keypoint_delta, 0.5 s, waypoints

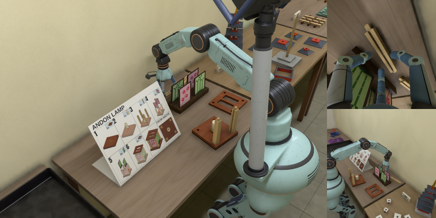R -5 1056 1441, 8 99 -8, 27 6 96, 49, tips 0 -33 147, 28 16 147, -28 16 147. Base. Camera 1104, -1 63 77, 100 2 0

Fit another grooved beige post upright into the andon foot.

R530492519575509540487473595t500486500i513507500m487508500
